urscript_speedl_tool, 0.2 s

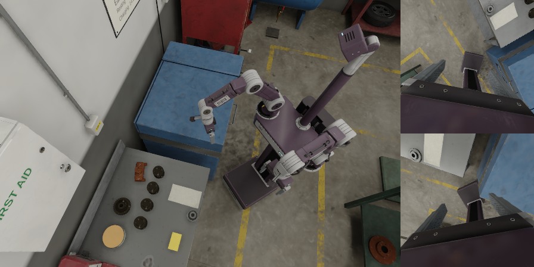R 92 1228 628, 15 99 -7, -28 11 95, 110. L 356 1039 288, 0 100 0, -51 0 86, 110. Camera 2526, 3 89 46, 100 -3 0

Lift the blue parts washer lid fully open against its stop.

speedl(in_tool([-0.079, 0.161, 0.092, 0.29, -0.21, 0.61]), a=5) # right
rq_move(0) # right
speedl(in_tool([-0.001, 0.002, 0.000, 0.00, 0.00, 0.00]), a=5) # left
rq_move(0) # left
